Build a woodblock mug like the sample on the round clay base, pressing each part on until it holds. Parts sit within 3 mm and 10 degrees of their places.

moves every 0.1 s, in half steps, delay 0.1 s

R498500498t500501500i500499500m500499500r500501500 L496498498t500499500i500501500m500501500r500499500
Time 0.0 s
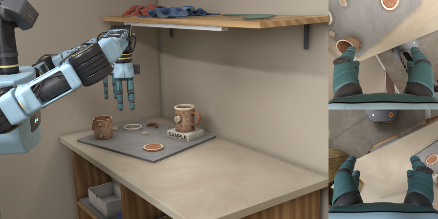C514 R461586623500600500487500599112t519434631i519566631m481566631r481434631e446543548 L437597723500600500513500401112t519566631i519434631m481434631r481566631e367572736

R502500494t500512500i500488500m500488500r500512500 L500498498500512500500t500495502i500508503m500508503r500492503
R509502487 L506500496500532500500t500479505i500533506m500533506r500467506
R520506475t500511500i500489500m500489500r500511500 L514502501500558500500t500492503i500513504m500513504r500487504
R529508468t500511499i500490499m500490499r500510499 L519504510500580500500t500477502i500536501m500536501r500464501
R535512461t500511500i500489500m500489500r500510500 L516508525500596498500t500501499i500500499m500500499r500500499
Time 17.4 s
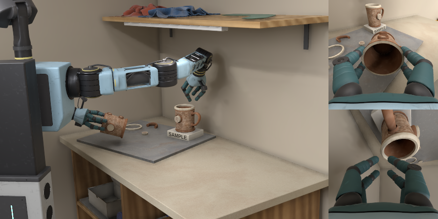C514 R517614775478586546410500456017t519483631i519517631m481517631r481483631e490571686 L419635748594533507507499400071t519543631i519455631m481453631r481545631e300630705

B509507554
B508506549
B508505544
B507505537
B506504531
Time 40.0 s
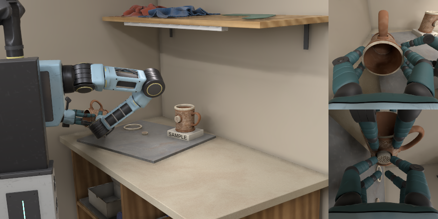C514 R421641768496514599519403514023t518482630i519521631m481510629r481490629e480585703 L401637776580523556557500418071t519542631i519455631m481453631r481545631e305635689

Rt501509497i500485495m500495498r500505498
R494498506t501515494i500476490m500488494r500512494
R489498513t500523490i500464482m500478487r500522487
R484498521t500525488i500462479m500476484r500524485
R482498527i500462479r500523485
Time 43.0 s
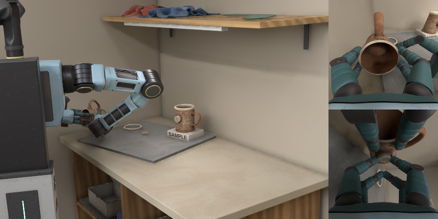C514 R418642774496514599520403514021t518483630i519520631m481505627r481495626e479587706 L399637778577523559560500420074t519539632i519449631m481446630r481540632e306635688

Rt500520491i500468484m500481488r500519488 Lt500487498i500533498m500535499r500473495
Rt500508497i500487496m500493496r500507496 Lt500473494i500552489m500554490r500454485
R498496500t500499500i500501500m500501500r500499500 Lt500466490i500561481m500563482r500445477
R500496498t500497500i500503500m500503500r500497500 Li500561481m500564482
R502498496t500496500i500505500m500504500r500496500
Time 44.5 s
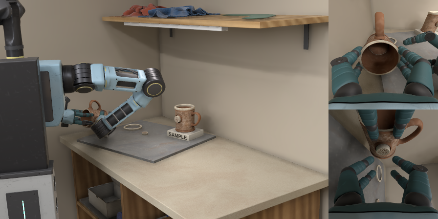C514 R423642769496514599520403514037t518474631i519527631m481525631r481474631e481584701 L399637777578523558559500420071t520537631i519450631m481447630r481540632e305635689

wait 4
L498496496
R500498496
L500496496
hold
hold
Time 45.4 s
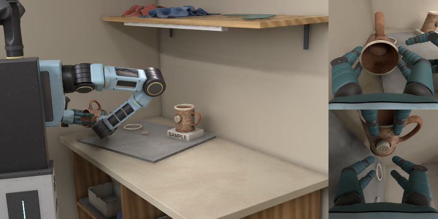C514 R424642769496514599520403514037t518474631i519527631m481525631r481474631e481584700 L399637777578523558559500420071t520537631i519450631m481447630r481540632e306635689

R498500498
hold
hold
Rt500495500i500504500m500505500r500495500
hold
Lm501562482
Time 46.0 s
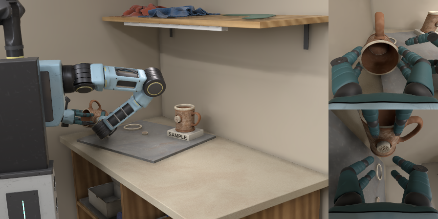C514 R424642769496514599520403514042t518471631i519529631m481528631r481471631e481584701 L400637777578523558559500420071t520537631i519450631m481447630r481540632e306635689

Rt500499500
L498496496502500498500
hold
R500496498500498500500
R504494496500494500500
R520486498502484500500 L498490498
R550470496502470500500 L498476498
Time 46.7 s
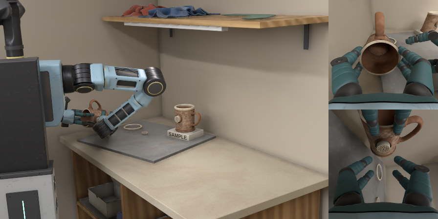C514 R424641769493514599520403515045t518470631i519530631m481530631r481470631e482582698 L399637777578523558559500420071t520537631i519450631m481447630r481540632e306635689

R583454494502456500500 L498452498
R611442491502446500500 L498420496
R619444487500444498500 L498402496
R609456486496448494500 L496402496
R581472490494460494500 L496424498i501560481m501562482r501445477
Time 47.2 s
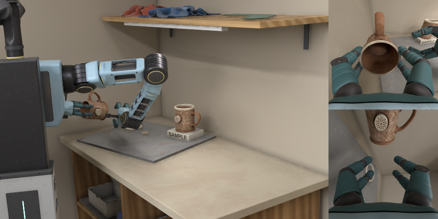C514 R443631768460511591514403519045t518470631i519530631m481530631r481470631e485564675 L399623777578523558559500419071t520537631i519450631m481447630r481540632e308634690

R545484493 L498452498
R516492495498488500500
R504494496
hold
hold
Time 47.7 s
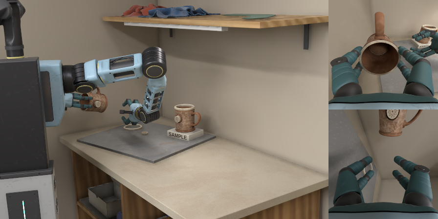C514 R449629767450514586511403522045t518470631i519530631m481530631r481470631e484561673 L399617777578523558559500420071t520537631i519450631m481447630r481540632e310633691

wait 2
Li501559481m501561482r501445477
Le489496511
Le476490522
Le466486529
Lt499468492i501559482m501561483r501445477
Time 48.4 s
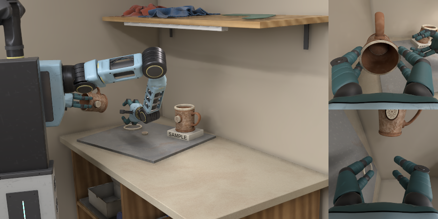C514 R449629767450514586511403522045t518470631i519530631m481530631r481470631e484561673 L400617777578523558559500420071t520537631i519450631m481447630r481540632e307632694

L496498498
hold
hold
hold
B500500498
B500500493
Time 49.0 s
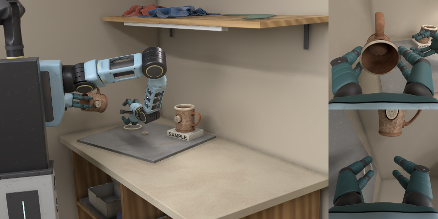C514 R449629767450514586511403522045t518470631i519530631m481530631r481470631e484561673 L399617777578523558559500420071t519537631i519450631m481447630r481540632e305632695

Li501559482m501561483r501445478 B499500486
Li501559482m501561483r501445478 B499500479
R498498496 Li501559482m501561483r501445477 B499499473
Li501559482m501561483r501445477 B499499467
Li501559482m501561483r501445477 B499499461
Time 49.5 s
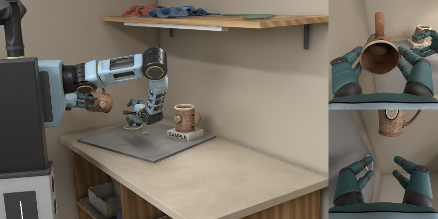C514 R457629760457514589513403521045t518470631i519530631m481530631r481470631e486561662 L409617773582523552553500415071t519537631i519450631m481447630r481540632e309632699

Li501559482m501561483r501445477 B499500454
Li501559482m501561483r501445477 B498500449
Li501559482m501561483r501445477 B498499444
Li501559482m501561483r501445477 B498499439
Li501558482m501561483r501445477 B497499435
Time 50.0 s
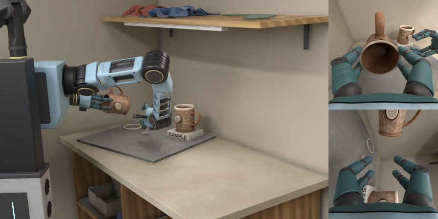C514 R476629739474514596516403518045t518470631i519530631m481530631r481470631e486561637 L431617762591523536537500407071t519537631i519450631m481447630r481540632e320632708

Li501558482m501560483r501445477 B497499431
Li501558482m501560483r501445477 B497499427
Li501558482m501560483r501445477 B497499423
Li501558482m501560483r501445477 B497499421
Li502558482m502560483r501445477 B497499419
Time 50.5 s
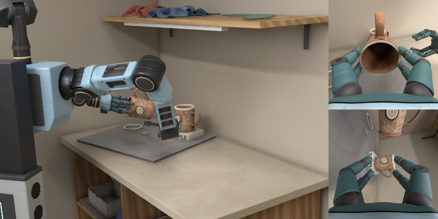C514 R497629703501514599521403513045t518470631i519530631m481530631r481470631e477561601 L459617737597523510510500400071t519537631i519450631m481447630r481540632e338632716

Li502558482m502560483r501444477 B497499417
Li502558482m502560483r501444477 B497499416
Li502558482m502560483r502444477 B497499416
Li502558482m502560483r502444477 B497499415
Li502558482m502560483r502444477 B497499415
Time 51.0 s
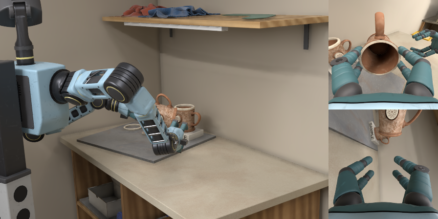C514 R507629657532514594524403506045t518470631i519530631m481530631r481470631e456561566 L482617701595523479478500402071t519537631i519450631m481447630r481540632e360632719

Li502558482m502560483r502444477 B497499416
Li502558482m502560483r502444477 B497499418
Li502558482m502560483r502444477 B497500420
Li502558482m502560483r502444477 B497500423
Li502558482m502560483r502444477 B497499426
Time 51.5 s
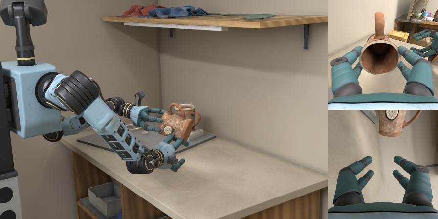C514 R502629611559514579525403498045t518470631i519530631m481530631r481470631e426561540 L492617660584523451449500414071t519537631i519450631m481447630r481540632e381632715

Li502558482m502560483r502444477 B498499429
Li502558482m502560483r502444477 B498499432
Li502558482m502560483r502444477 B498499437
Li502558482m502560483r502444477 B498499442
Li502558482m502560483r502444477 B498499447
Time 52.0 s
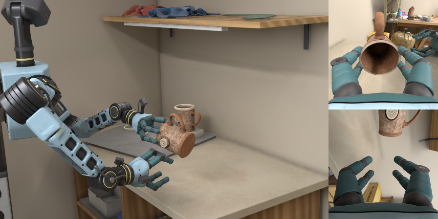C514 R488629575578514562523403492045t518470631i519530631m481530631r481470631e397561526 L490617626569523431429500430071t519537631i519450631m481447630r481540632e397632707

Li502558482m502560483r502444477 B498499452
Li502558482m502560483r502444477 B498500457
Li502558482m502560483r502444477 B499500463
Li502558482m502560483r502444477 B499500470
Li502558482m502560483r502444477 B499499476
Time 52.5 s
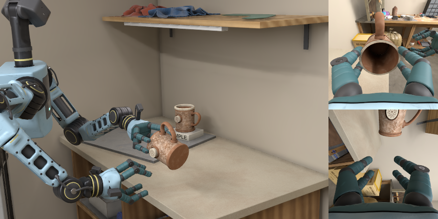C514 R473629555587514548522403488045t518470631i519530631m481530631r481470631e378561521 L484617604556523421418500442071t519537631i519450631m481447630r481540632e405632700

Li502558482m502560483r502444477 B499500483
Li502558482m502560483r502444477 B500500489
Li502558482m502560483r502444477
Li502558482m502560483r502444477
Li502558482m502559483r502444477
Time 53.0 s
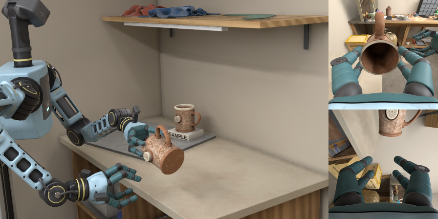C514 R469629549589514544521403487045t518470631i519530631m481530631r481470631e373561521 L482617598552523418416500446071t519537631i519450631m481447630r481540632e407632698

Li502558482m502559483r502444477
Li502558482m502559483r502444477
Li502557482m502559483r502444477
Li502557482m502559483r502444477
Li502557482m502559483r502444477
Li502557482m502559483r502444477
Li502557482m502559483r502444477
Li502557482m502559483r502444477
Li502557482m502559483r502444477
Li502557482m502559483r502444477
Li502557482m502559483r502444477
L497492516504500502500i502557482m502559483r502444477
L495484540511500509500i502557482m502559483r502444477
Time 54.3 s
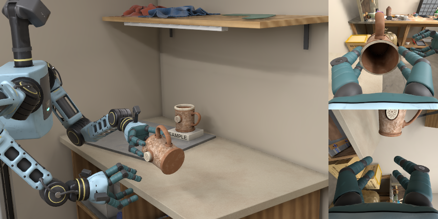C514 R469629549589514544521403487045t518470631i519530631m481530631r481470631e373561521 L482617599552524418416500446071t519537631i519450631m481448630r481540632e407632699

L494472576519500516500i502557482m502559483r502444477
L491462612525500520500i502557482m502559483r502444477
L491458642528500522500i502557482m502559483r502444477
L488456658530500522500i502557482m502559483r502444477
L489458664530502522500i502557482m502559483r502444477
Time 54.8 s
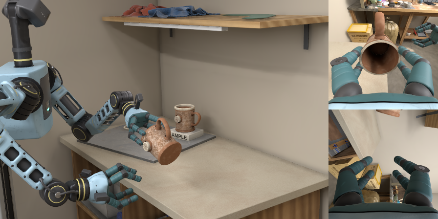C514 R469629550589514544521403487045t518470631i519530631m481530631r481470631e373561521 L481611621548544424416497446071t519537631i519450631m481448630r481540632e411629710

L489462666530502522500i502557482m502559483r502444477
L489468666530502524500i502557482m502559483r502444477
L491472668530500524500i502557482m502559483r502444477
L491478670532500525500i502557482m502559483r502444477
L491484670532500525500i503557482m503559483r502444477
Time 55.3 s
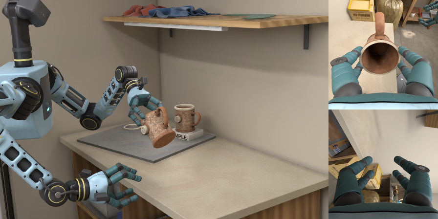C514 R469629550589514544521403487045t518470631i519530631m481530631r481470631e373561521 L479606654538566435416494445071t519537631i519450631m481448630r481540632e415621727

L493492670534500525500i503557482m503559483r502444477e505440587
L493500670536500527500i503557482m503558483r502444477e496426598
L495510670538500527500i503557482m503558483r502444477e487410609
L495520668538500529500i503557482m503558483r502444477e480402607
L497536664540500531500t498468493i503557482m503558484r502444478e477404592
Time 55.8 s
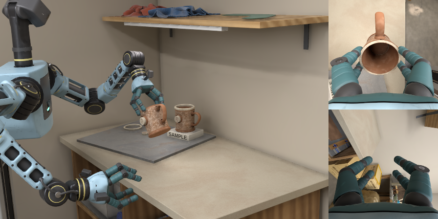C514 R469629550589514544521403487045t518470631i519530631m481530631r481470631e373561521 L478608688523586454417492444071t519537631i519450631m481448630r481540632e414606747

L498550660542500533500i503557482m503558484r503444478e478412571
L499570644544498533500i503556482m503558483r503444477e486432545
L500590624544498533500t499467492i503556482m503558484r503443477e496448526
L501596594540498529500i503556482m503558484r502443477
L501588560530500522500i503556482m503558484r502443478
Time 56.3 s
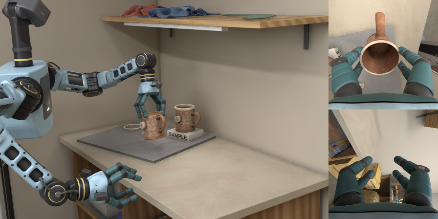C514 R469629550589514544521403488045t518470631i519530631m481530631r481470631e373561521 L478624716501598481420489442071t519538631i519451631m481448630r481541632e411593757

L500568532521500516500i503556482m503558484r502443477
L497548512i503556482m503558484r502443477
L498530504i503556482m503558484r502443477
Li503556482m503558484r502443477
Li503556482m503558484r502443477
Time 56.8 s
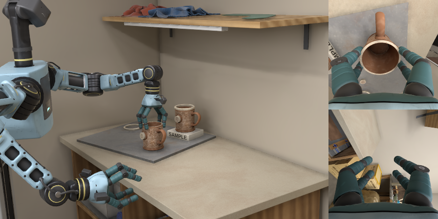C514 R469629550589514544521403488045t518470631i519530631m481530631r481470631e373561521 L478634720493599490420489441071t519538631i519451631m481448630r481541632e412595755

Li503556482m503558484r502443477
Li503556482m503558484r502443477
Li502556482m503558484r502443477
Li502556482m502558484r502443477
Li502556482m502558484r502443477
L498500500i502556482m502558484r502443477
Li502556482m502558484r502443477
Li502556482m502558484r502443477
Li502556482m502558484r502443477
Li502556482m502558484r502443477
Li502556482m502558484r502443477
Li502556482m502558484r502443477
L498502502500500500500t499474496i502544491m502546492r502455487
Lt500491500i501516500m501516501r501484499
Lt500501500i500499500m500499500r500501500
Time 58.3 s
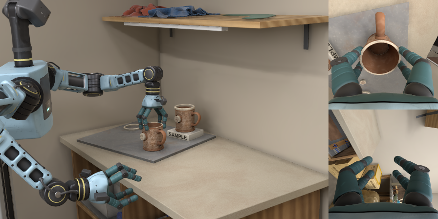C514 R469629550589514544521403487045t518470631i519530631m481530631r481470631e373561521 L478635720493599491420489441073t519539631i519450631m481447630r481542632e413595755

Lt500503500i500497500m500497500r500503500
Lt500505500i500496500m500495500r500505500
L498500502t500521499i500485500m500486500r500517499
Lt499524499i500482499r500519499
Lt499516499i500489500m500493501r500514499
Lt500504500i500501500m500503501
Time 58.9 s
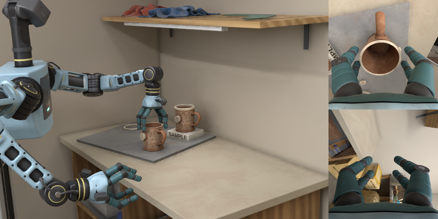C514 R469629550589514544521403488045t518470631i519530631m481530631r481470631e373561521 L478635720493599491420489441112t519561631i519434630m481433630r481558632e412595755

hold
hold
Li500502500
hold
hold
L498498500
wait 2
L498496502
L498492502
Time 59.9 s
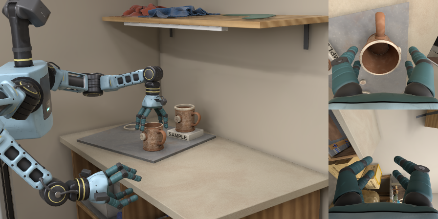C514 R469629550589514544521403487045t518470631i519530631m481530631r481470631e373561521 L478635720493599491420489441108t519562631i519438631m481438631r481562631e413595755

L498472502
L498452506e506472506
L494436530502500498500e497458518
L491434563e486446529
L484454607504500498500e465446541
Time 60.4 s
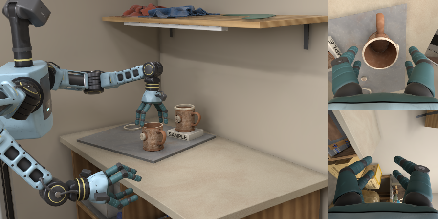C514 R469629550589514544521403487045t518470631i519530631m481530631r481470631e373561521 L478627723494599491420490440108t519562631i519438631m481438631r481562631e412589757

L479480641504500498500
L471504660504500496500
L467516668
L463524668504500496500
L459526665
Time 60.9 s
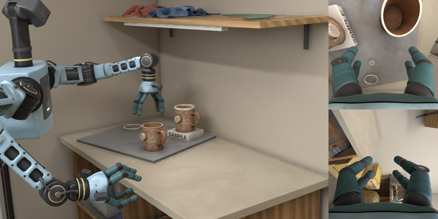C514 R469629550589514544521403488045t518470631i519530631m481530631r481470631e373561521 L473625752496600493420492440108t519562631i519438631m481438631r481562631e400584766

L453528663506500496500
L447530662506500496500
L441532662508500497500
L436536657508500497500
L429546645508500497500
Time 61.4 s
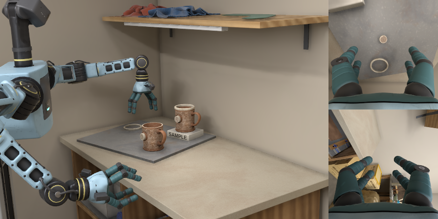C514 R469629550589514544521403488045t518470631i519530631m481530631r481470631e373561521 L464631785498600496420496440108t519562631i519438631m481438631r481562631e390582770

L428558629508500497500
L443568590506500496500
L462570553
L480552523
hold
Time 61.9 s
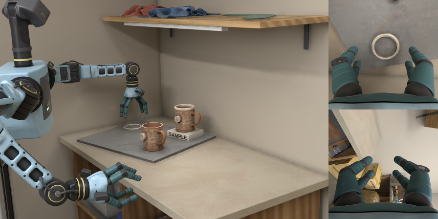C514 R469629550589514544521403488045t518470631i519530631m481530631r481470631e373561521 L452643806500600499420499440108t519562631i519438631m481438631r481562631e384583772

L498510500
hold
hold
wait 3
L500498496
hold
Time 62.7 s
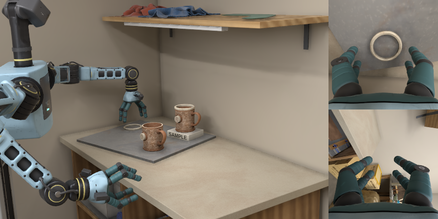C514 R469629550589514544521403488045t518470631i519530631m481530631r481470631e373561521 L452646806500600500420500440108t519562631i519438631m481438631r481562631e384583771

L498498498
hold
hold
L495522492t500499500i500503501m500503501r500497501
L493546485t500493502i500512503m500511503r500489503
L493562485502498500500t500498500i500504501m500504501r500497501
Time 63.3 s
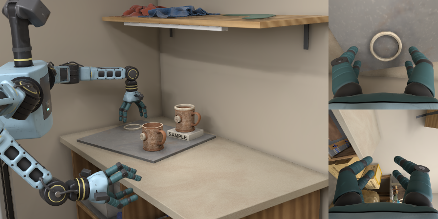C514 R469629550589514544521403488045t518470631i519530631m481530631r481470631e373561521 L452647805500600500420500440106t519561631i519439631m481439631r481561632e384584772

L495560492t500493501i500512502m500512502r500489502
L496542498t500501499i500499499m500499499r500501499
L496522500500500498500t500494501i500509501m500509501r500491501
Lt500500499i500499499m500498499r500502499
Lt500502499i500494498m500494498r500505498
